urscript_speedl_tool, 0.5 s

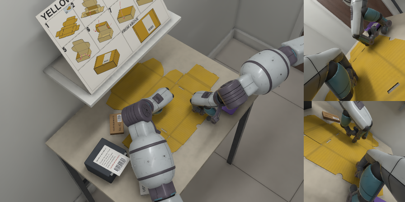R 140 1339 754, 7 100 -5, -75 9 66, 3, tips 24 26 133, 30 44 90, 8 54 93. L -30 1314 800, -7 92 39, -69 24 -68, 0, tips 29 -55 100, 26 -60 154, 8 -54 93. Base. Camera 1338, -4 85 53, 100 5 0

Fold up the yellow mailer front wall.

speedl(in_tool([0.117, -0.013, -0.008, 0.00, 0.01, -0.03]), a=5) # right
rq_move(248) # right
set_thumb([0.000, 0.000, 0.000]) # right
set_index([0.000, 0.000, 0.000]) # right
set_middle([0.000, 0.000, 0.000]) # right
speedl(in_tool([0.002, 0.000, 0.000, 0.00, 0.00, 0.00]), a=5) # left
rq_move(255) # left
set_thumb([0.000, 0.000, 0.000]) # left
set_index([0.000, 0.000, 0.000]) # left
set_middle([0.000, 0.000, 0.000]) # left
set_base([0.000, 0.000, 0.000])
